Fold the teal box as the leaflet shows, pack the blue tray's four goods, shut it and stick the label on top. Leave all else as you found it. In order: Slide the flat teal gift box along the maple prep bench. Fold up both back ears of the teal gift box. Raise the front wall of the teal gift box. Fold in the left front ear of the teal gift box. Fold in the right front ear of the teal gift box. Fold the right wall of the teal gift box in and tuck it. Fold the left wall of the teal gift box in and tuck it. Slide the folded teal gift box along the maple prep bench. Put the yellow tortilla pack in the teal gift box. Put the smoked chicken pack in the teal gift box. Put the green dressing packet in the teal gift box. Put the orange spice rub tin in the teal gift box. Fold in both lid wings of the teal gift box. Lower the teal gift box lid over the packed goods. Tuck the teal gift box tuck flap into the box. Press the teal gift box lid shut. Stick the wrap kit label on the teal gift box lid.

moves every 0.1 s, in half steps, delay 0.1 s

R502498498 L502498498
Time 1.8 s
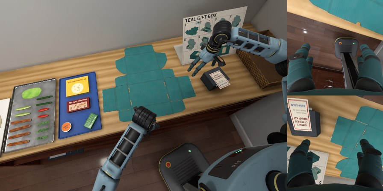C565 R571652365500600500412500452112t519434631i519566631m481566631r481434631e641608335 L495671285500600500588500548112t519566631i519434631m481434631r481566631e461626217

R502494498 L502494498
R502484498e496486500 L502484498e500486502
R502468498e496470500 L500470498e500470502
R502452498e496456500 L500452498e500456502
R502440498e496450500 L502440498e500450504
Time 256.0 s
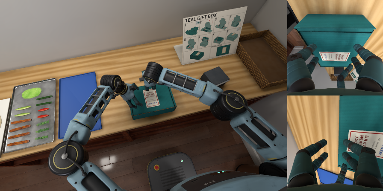C565 R499667352492593536520537409036t519474631i519526631m481526632r481474631e572617295 L483672330541591509479500598085t519551631i519449631m481449631r481551631e440610252

R543450484t500474500i500526500m500526500r500474500 L485462481500500502500t500502500
R561448475498500500500i500522500 L481456475502500504500
R580454464496500500500m500513499 L470452465502498510500r500501500
R598466453494500498500 L464452456505498514500
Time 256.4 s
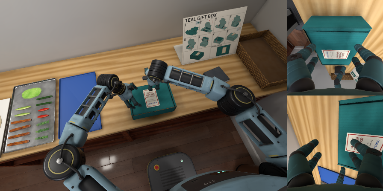C565 R508658349492593536520537409087t519448631i519551631m481551632r481449631e584614302 L479665326539591510478498598089t519553631i519448631m481448631r481552631e437607247

R610478445492500498500 L455458444507498522500
R615486441492500496500 L453466436509498528500
R619492438492500496500 L451472432509496532500
R619494438492500496500 L449476432509496532500
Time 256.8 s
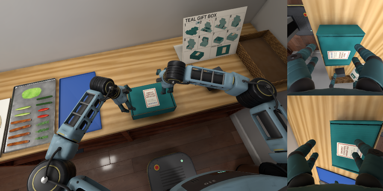C565 R524655341492594534520535408090t519447631i519553631m481553631r481448631e605615307 L472659318528595515478492597089t519553631i519447631m481448631r481553631e432604235

R619492440490500496500 L451478434509496532500
R617492440490500496500 L453480436507498530500
R611494443490500496500 L457482442507498528500
R604494447 L462484448505498526500
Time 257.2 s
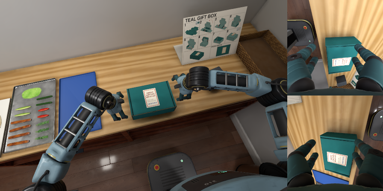C565 R546654330493595530521530407090t519447631i519553631m481553631r481448631e624616306 L462655306509597521478481596089t519553631i519447631m481448631r481553631e428605223

R592496454492500496500 L468486457505498522500
R578496460 L474488463505498518500
R561496469494500498500 L481490471505498514500
R545498476 L485494477503498512500
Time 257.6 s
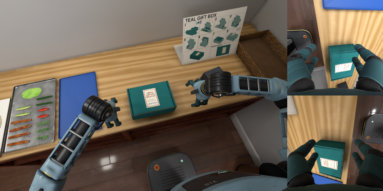C565 R559653323494596527521528406090t519447631i519553631m481553631r481448631e637617302 L457653300498597525479475595089t519553631i519447631m481448631r481553631e427607216

R527498485 L489496484
hold
R504500498498502498500
hold
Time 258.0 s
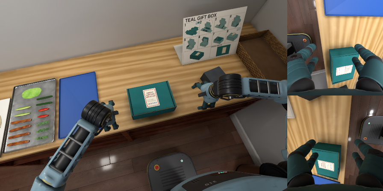C565 R563653322494596526521527406090t519447631i519553631m481553631r481448631e640617300 L455653298495597525479474594089t519553631i519447631m481448631r481553631e427608215

hold
hold
hold
hold
hold
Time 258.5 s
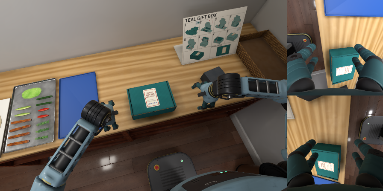C565 R562653322495597525521526406090t519447631i519553631m481553631r481447631e640617301 L455653298495597525479474594089t519553631i519447631m481448631r481553631e427608215

R500500500
hold
hold
hold
hold
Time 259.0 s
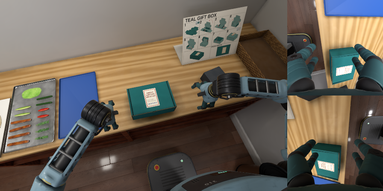C565 R562653322495597525521526406090t519447631i519553631m481553631r481447631e639617301 L455653298495597525479474594089t519553631i519447631m481448631r481553631e427608215

hold
hold
hold
hold
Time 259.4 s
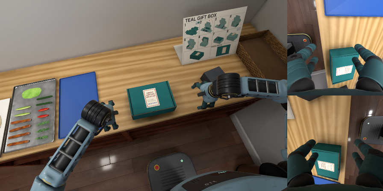C565 R562653322495597525521526406090t519447631i519553631m481553631r481447631e639617301 L455653298495597525479474594089t519553631i519447631m481448631r481553631e427608215

hold
hold
hold
hold
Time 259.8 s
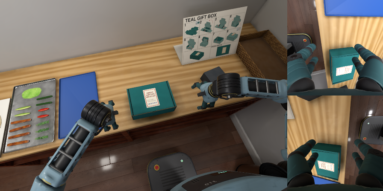C565 R562653322495597525521526406090t519447631i519553631m481553631r481447631e639617301 L455653298495597525479474594089t519553631i519447631m481448631r481553631e427608215

done
